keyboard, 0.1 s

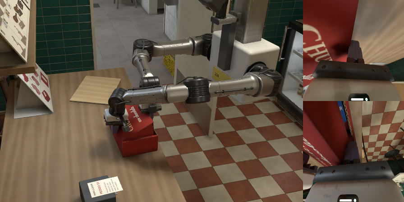R 10 916 1377, 0 100 0, 95 0 32, 0. L -148 941 1325, -15 98 13, -94 -11 -32, 0. Base. Camera 1022, 1 51 86, 100 -2 0

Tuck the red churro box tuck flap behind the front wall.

R> f1
